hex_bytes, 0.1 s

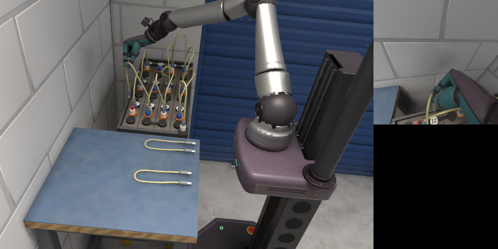R -189 585 1125, -27 87 -42, -84 0 54, 0, tips 15 37 125, 17 52 126, 7 45 63, -10 43 56, -22 42 51. Base. Camera 792, 5 61 79, 100 -9 0

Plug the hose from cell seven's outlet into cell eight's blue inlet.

8217F87FA800800800FFF800800800800800800800800800800800800800800800800800800
